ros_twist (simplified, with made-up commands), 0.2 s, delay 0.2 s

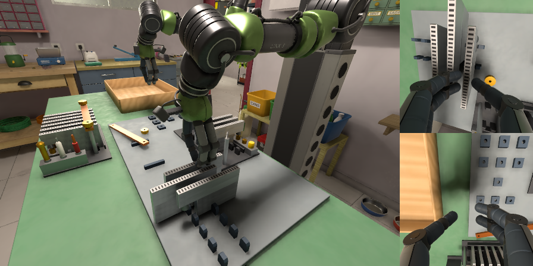R 556 -313 169, 0 0 -100, -12 99 0, 28, tips 0 -23 145, 12 22 146, -12 23 147. L 623 197 106, 0 21 -98, 0 -98 -21, 16, tips 0 17 146, 12 -16 146, -12 -16 147. Base. Camera 804 479 348, -48 -74 -47, -85 53 2

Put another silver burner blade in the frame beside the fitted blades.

right_twist: {linear: {x: 0.000, y: 0.000, z: 0.000}, angular: {x: 0.00, y: 0.00, z: 0.00}}
right_gripper: {position: 0.028}
right_thumb: {thumb_x: 0.000, thumb_y: 0.000, thumb_z: 0.000}
right_index: {index_x: 0.000, index_y: 0.000, index_z: 0.000}
right_middle: {middle_x: 0.000, middle_y: 0.000, middle_z: 0.000}
left_twist: {linear: {x: 0.000, y: 0.000, z: 0.000}, angular: {x: 0.00, y: 0.00, z: 0.00}}
left_gripper: {position: 0.016}
left_thumb: {thumb_x: 0.000, thumb_y: 0.000, thumb_z: 0.000}
left_index: {index_x: 0.000, index_y: 0.000, index_z: 0.000}
left_middle: {middle_x: 0.000, middle_y: 0.000, middle_z: 0.000}
cmd_vel: {linear: {x: 0.000, y: 0.000}, angular: {z: 0.00}}
